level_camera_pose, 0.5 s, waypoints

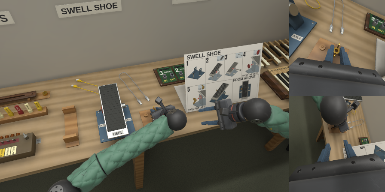R 259 716 493, -67 67 33, -21 -60 77, 43. L 68 846 618, -35 63 69, 89 -1 47, 19. Base. Camera 881, 1 77 64, 100 -2 0
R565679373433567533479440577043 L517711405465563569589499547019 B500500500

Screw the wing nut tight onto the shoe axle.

R554681377433567533479440577043 L510694403472578555577484562000
